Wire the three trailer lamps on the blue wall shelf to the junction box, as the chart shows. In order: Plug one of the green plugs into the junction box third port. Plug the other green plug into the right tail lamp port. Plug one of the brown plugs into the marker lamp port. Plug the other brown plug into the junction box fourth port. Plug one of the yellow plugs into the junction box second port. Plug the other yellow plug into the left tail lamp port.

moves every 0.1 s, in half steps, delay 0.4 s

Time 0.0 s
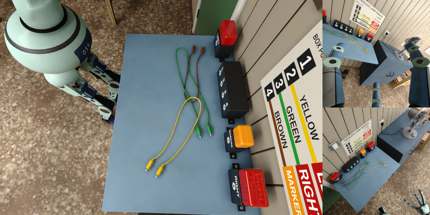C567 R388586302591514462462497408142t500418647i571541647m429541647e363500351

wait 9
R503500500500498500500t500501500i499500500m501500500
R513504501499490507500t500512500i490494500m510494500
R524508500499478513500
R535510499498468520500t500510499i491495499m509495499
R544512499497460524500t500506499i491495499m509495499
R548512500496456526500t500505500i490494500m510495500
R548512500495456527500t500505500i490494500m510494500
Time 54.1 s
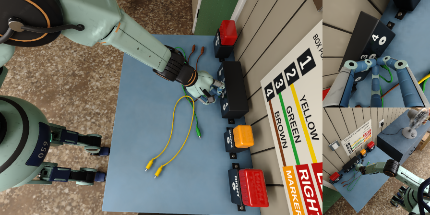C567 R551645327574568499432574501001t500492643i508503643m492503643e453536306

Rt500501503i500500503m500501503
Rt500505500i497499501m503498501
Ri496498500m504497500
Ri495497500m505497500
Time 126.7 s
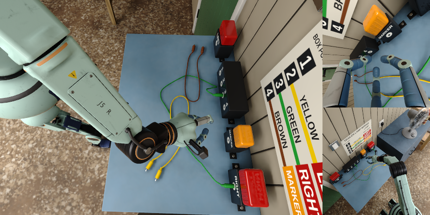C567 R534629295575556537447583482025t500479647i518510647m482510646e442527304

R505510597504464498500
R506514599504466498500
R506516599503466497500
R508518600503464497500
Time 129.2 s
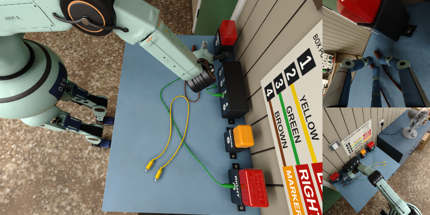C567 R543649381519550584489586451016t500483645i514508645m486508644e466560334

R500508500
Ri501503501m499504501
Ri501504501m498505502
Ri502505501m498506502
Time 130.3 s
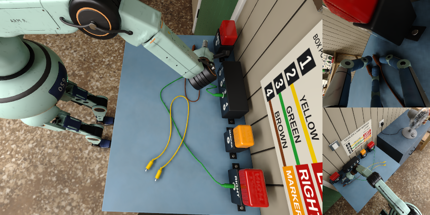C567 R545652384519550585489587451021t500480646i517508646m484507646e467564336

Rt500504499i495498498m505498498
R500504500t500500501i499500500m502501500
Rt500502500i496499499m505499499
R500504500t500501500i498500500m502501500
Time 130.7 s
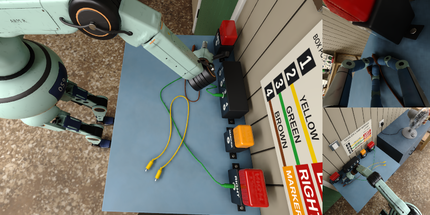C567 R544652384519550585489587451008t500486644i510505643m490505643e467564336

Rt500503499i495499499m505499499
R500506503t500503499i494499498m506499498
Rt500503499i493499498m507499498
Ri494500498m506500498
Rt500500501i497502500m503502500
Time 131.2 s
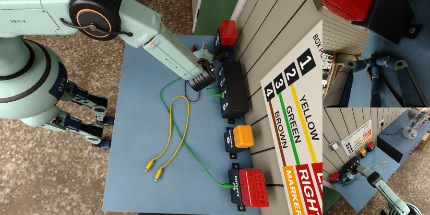C567 R544653383519550585489587451004t500489644i509503643m491502643e467564336

hold
Rt500501500
R501502501t500499500i499503500m501503500
R501500501t500495501i503505501m496506501
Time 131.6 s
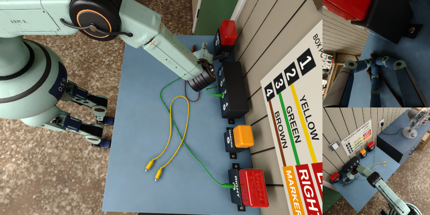C567 R544653383519550585489587451002t500490644i509502644m492501644e467565336

R499498501t500492501i506507502m493507502
R499498501t500494502i507507503m493507503
R500498503t500497501i507506502m493507503
R502500504i505505502m495507502
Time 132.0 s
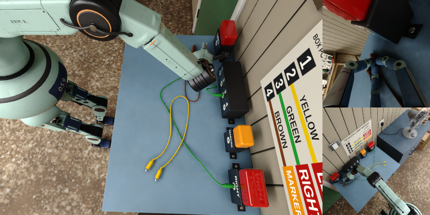C567 R545653383519550585489587451003t500490645i509502644m491502644e467565336

R502502507i504505502m496506502
R501504508t500501500i501502501m499503501
Rt500504498i495498498m504499498
R500506506t500507497i492496496m508497496
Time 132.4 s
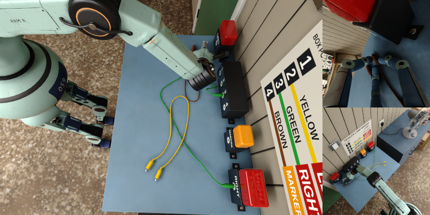C567 R545652384519550585489587451017t500482647i514507646m486506646e467564336

R500508503t500507497i490495495m510496496
Rt500503499i496499498m504499499
R500504500
R501504501
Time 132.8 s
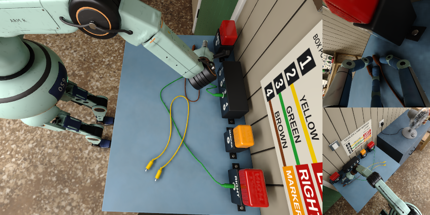C567 R545652384519550585489587451017t500483646i516508646m485507646e467564336

R501506501t500501500i496500499m504500499
Rt500503499i494499498m506499498
R500506500i494499498
Rm507500497
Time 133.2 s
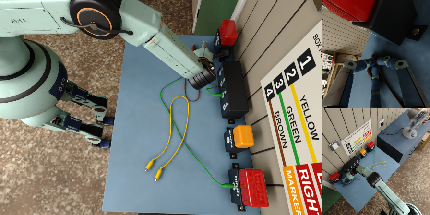C567 R545652385519550585489587451005t500489644i511504643m490503643e467564337

hold
hold
R501502501
R501498501
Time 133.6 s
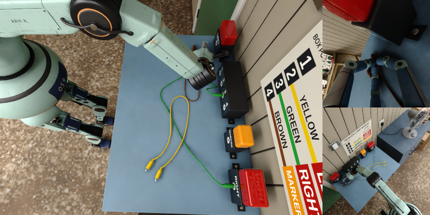C567 R545653385519550585489587451003t500491644i510502643m490502644e467565337

R500494500
R500488500
R499480499t500499501i498501500m502501500
R497472497
R495464490500504500500t500500501i497500499m503500499
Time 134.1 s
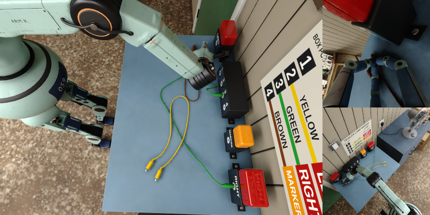C567 R545653385519550585489587451003t500491643i510503643m490502644e467565337

R495458485500510500500t500502499i496499498m505499498
R493458475500518500500t500503499i495498498m506498498
R491462468500526503500t500503498i493497497m507497497
R489466461502532504500t500503499
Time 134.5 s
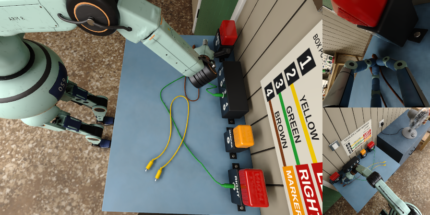C567 R544649385519550585489587451003t500490644i509504644m491504644e466561336

R489472458502536504500t500500501i497499498m503500498
R490480457502536504500t500497501i500502500m500502500
R494488471502526504500t500497501
Rt500501500i497499499m503499499
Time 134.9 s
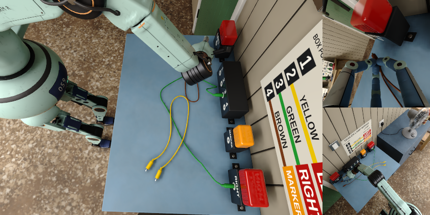C567 R544640379530550581483587453001t500492644i509504644m492503644e463547335

R501500499500502500500t500505497i493496496m507496496
R500500500
Rt500501502i501501503m499501503
R500500500t500499503
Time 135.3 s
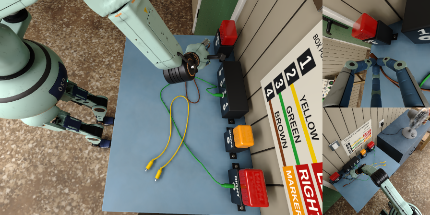C567 R542635371547550573469587461004t500490645i509505644m492505644e458536333

R500500500t500501502i500500503m500500503
Rt500500501i502501501m499501501
R490514499496502502500t500488500i510506500m490506500
R476532500489504504500
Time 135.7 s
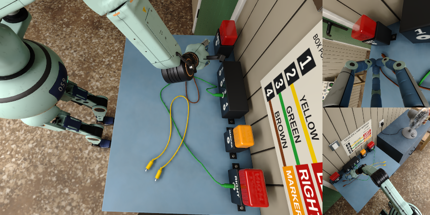C567 R542635370548550572469587461000t500491645i507504644m493504644e457536333

R475540502487504502500
R482540505487502502500m496502500
R490528505
hold
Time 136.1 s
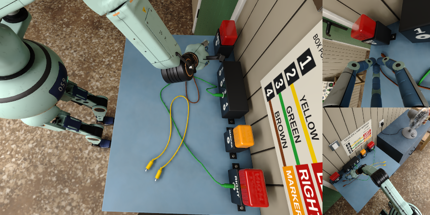C567 R541636370548551571468586460007t500488647i510506647m490506647e457536333

R499502501
hold
hold
R517506517496500502500
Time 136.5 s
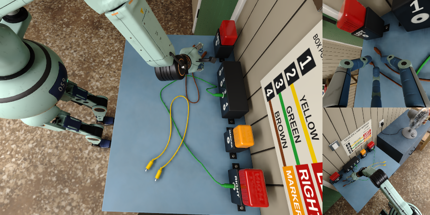C567 R537644371549557566466582454025t500479647i518510647m482510647e458536335

R538514539492498506500
R545520548491498508500
R541520541492500503500
R529518528495500503500
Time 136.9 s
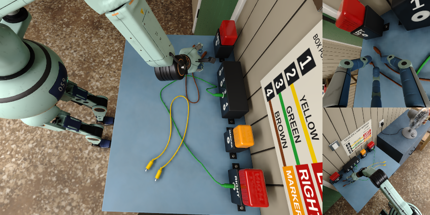C567 R537645371548557566466582454025t500479647i518511647m482510647e458536335

R515518516
R505516507
R503510503499500499500t500502500i498499500m502499500
R500506500t500503499i497498499m503498499
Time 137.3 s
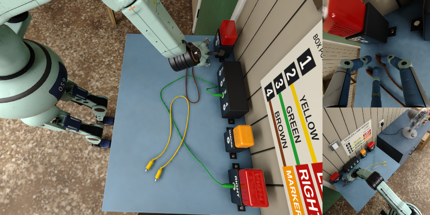C567 R546649381545563563463577448025t500479647i518511647m482510647e461542341

R500506500t500506498i493496497m508497497
R500506500t500508497i490495496m510496496
R500504500
R500504500
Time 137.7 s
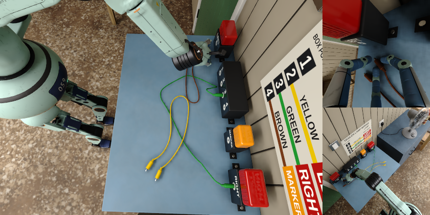C567 R547652382544564562463577447023t500480647i517510646m483509646e462545343

R500504500
R500504500m505499498
R500504500
R500506500
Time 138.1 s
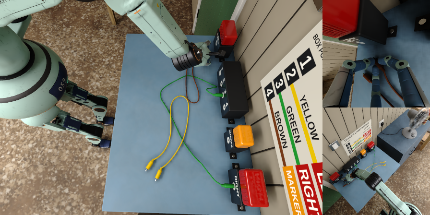C567 R547653382544564562463577447010t500488644i512505644m488505644e463546343

Ri493499497m507500497
hold
hold
R498494496t500501499m506501498
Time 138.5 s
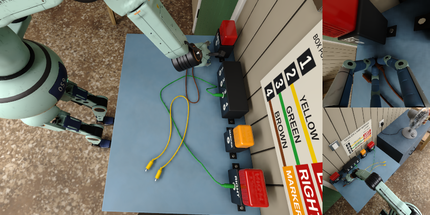C567 R547653382544564562463577447008t500489643i512504644m488503644e463546343

R496484489500502500500
R490476475501506501500
R482476460501508501500
R473476436501512501500
R467478420502518504500
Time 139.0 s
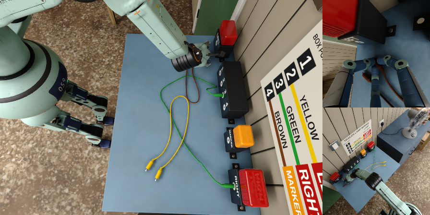C567 R547652381545564562463577447008t500489643i512504644m488503644e463546342

R462484410502520504500
R462488407500520503500
R463492406500520503500
R461494402500522503500
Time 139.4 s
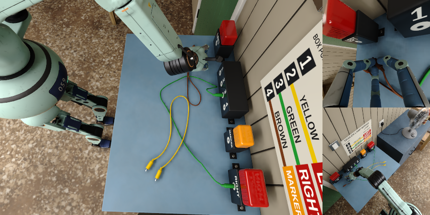C567 R543647370549564559458577452008t500489643i512504644m488504644e459539338

R461498402500524503500
R463498403500524500500
R464500404500522500500
R466500403499524501500
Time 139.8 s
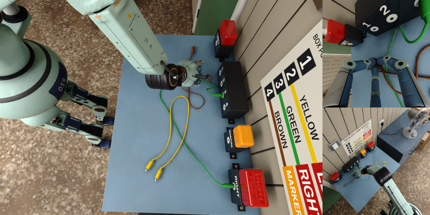C567 R535645349556565551449576460008t500489643i512504644m488504644e454531329

R468504403497524500500
R473506407497522497500
R484510422497518497500
R500512446497514497500
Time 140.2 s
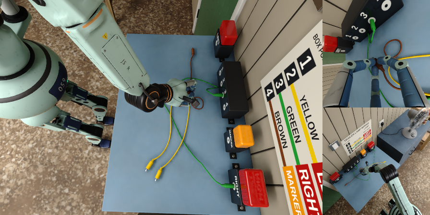C567 R527644327564565541443576469008t500489643i512504644m488504644e449527320

R521514476
R539512505
R546512517
R548512518
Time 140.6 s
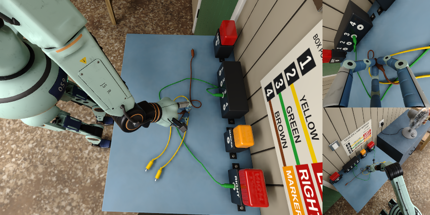C567 R523646308571564529440576477008t500489643i512504644m488504644e446527312

R545510516
R541508515499500499500
R532508512
R525510511
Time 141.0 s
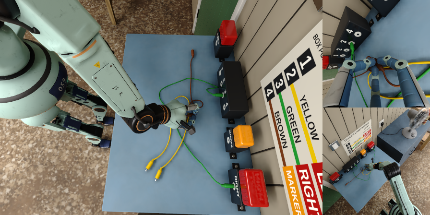C567 R531649309571564528440577478008t500489643i512504644m488504644e449531312

R516508506
R507508501
R503504500
Rt500501500i493499497m508499497
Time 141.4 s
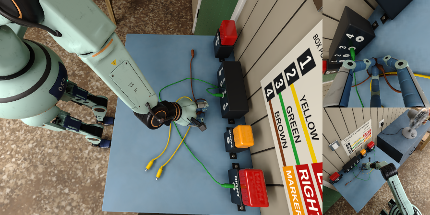C567 R539651312572564527440577477008t500489643i512504644m488504644e452535314

hold
hold
R499490499t500501500
R499478499499502499500i492499497
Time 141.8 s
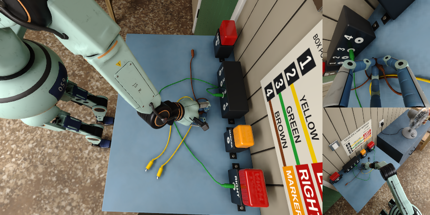C567 R541652313572564527440577477008t500489643i512504644m488504644e454537315

R496466496
R491456492500500497500
R482446481500502497500
R474438466500504497500
